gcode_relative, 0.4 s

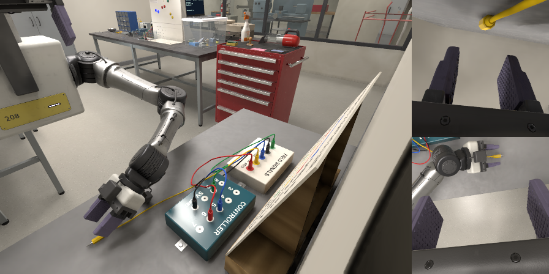R 521 -10 429, 42 0 -91, 0 -100 0, 94. L 583 -42 54, -4 -86 -50, 100 -5 0, 44. Camera 961 -95 481, -56 62 -55, 75 67 0

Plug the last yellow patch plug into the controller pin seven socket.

T2 G91 G1 X0.9 Y-1.0 Z-28.8 A0.0 B-0.5 C-2.2 S19.2
